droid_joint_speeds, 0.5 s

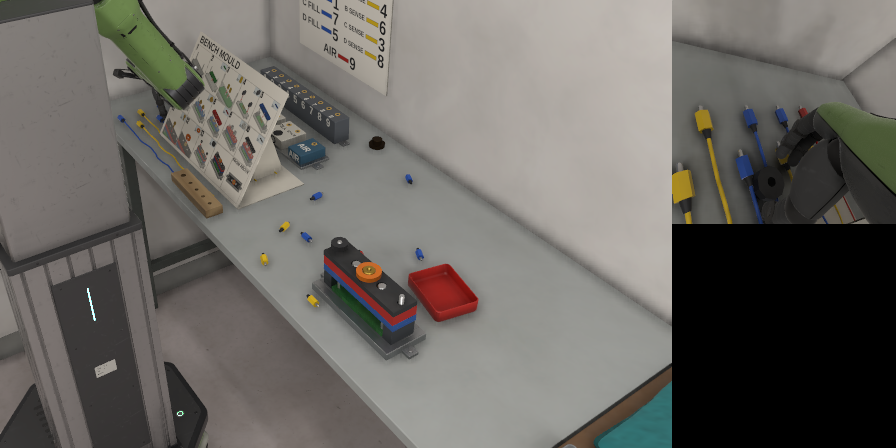R joints -2 33 84 -63 54, 427 -469 35, -9 -7 -99, 65 -76 -1, 48, tips 15 16 124, 24 78 125, 6 78 125, -10 40 66. Torso joints 835. Base. Camera -1374 286 1085, 64 -48 -60, -58 -81 2

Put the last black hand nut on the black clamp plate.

[0.00, -0.03, -0.11, 0.16, -0.10, 0.50, 0.000, 0.000, 0.000, 0.000, 0.000, 0.000, 0.000, 0.000, 0.000, 0.000, 0.000, 0.000, 0.000, 0.000, 0.000, 0.000]
